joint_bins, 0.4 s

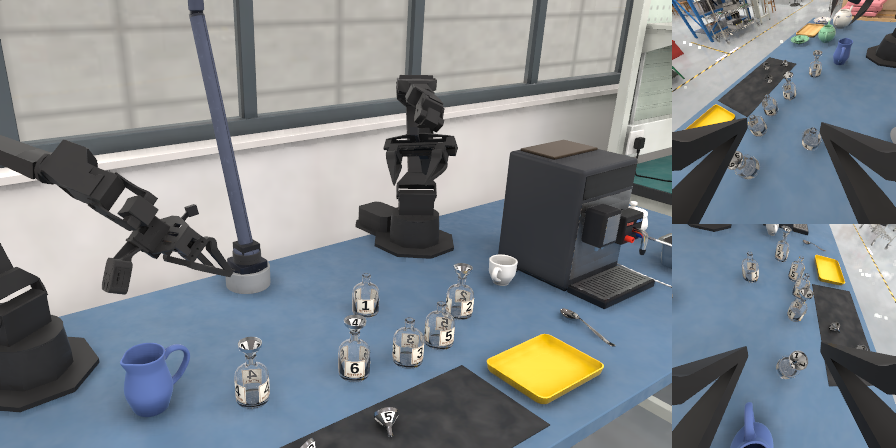R joints 29 -25 127 39 49 97, 300 -226 219, 23 67 -71, 96 -4 27, 66. L joints 39 -41 133 25 38 138, 263 236 266, 44 -69 -58, -89 -43 -15, 66. Camera 1073 -605 631, -73 58 -37, 62 78 1

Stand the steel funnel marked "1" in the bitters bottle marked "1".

90 188 123 199 158 35 255 128 128 128 128 128 128 255
